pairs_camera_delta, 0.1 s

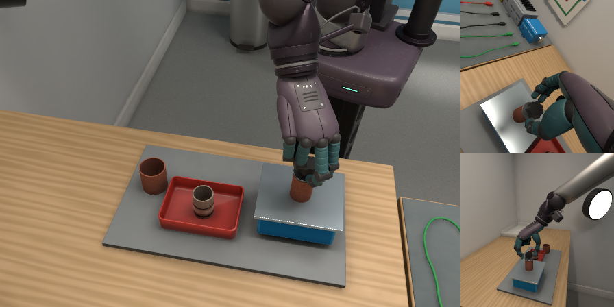R 117 13 632, -2 68 73, 29 71 -65, 38, tips 15 20 124, 24 74 126, 6 74 125, -10 40 66, -22 39 60. Camera 609, 2 -69 -72

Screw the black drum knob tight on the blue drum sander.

position x=-1 y=+0 z=-1 rotation rx=+0.5 ry=-24.2 rz=-26.0 grip=+1 thumb thumb_x=+0 thumb_y=+0 thumb_z=+0 middle middle_x=+0 middle_y=+0 middle_z=+0 ring ring_x=+0 ring_y=+1 ring_z=-1 little little_x=+0 little_y=+0 little_z=+0
